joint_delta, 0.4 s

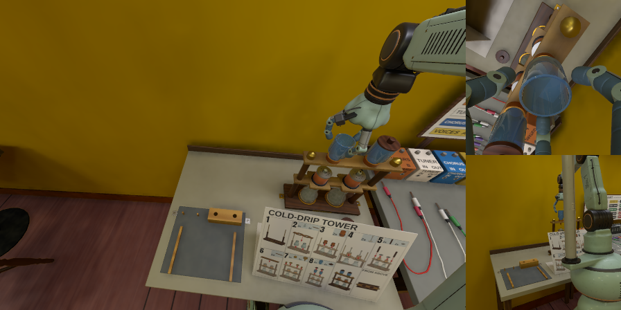R joints 8 7 98 2 66 -9, 439 -62 1115, 1 0 -100, 100 0 1, 68, tips 0 -42 147, 36 21 147, -36 21 147. Torso joints 273. Base. Head 6 52. Camera 48 218 1516, 61 6 -79, 10 -99 0

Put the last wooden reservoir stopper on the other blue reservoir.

R501489469500541501499t500500500i500500500m500500500
